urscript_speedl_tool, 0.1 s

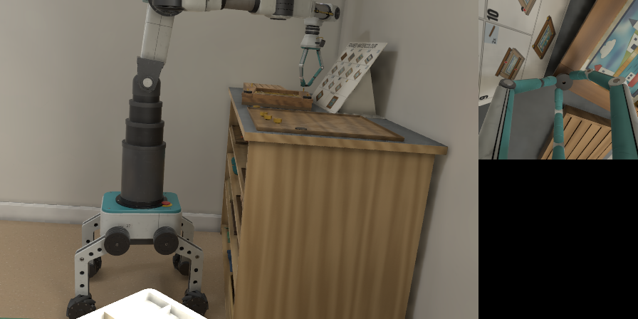R 297 138 2035, 0 100 0, -100 0 8, 22, tips 0 -10 198, 24 14 199, -13 8 199. Base. Camera 1016, 2 23 97, 100 -8 0

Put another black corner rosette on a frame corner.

speedl(in_tool([0.000, 0.005, 0.010, 0.00, 0.00, 0.00]), a=5)
rq_move(244)
set_thumb([0.000, 0.000, 0.000])
set_index([0.000, 0.000, 0.000])
set_middle([0.000, 0.000, 0.000])
set_base([0.000, 0.000, 0.00])
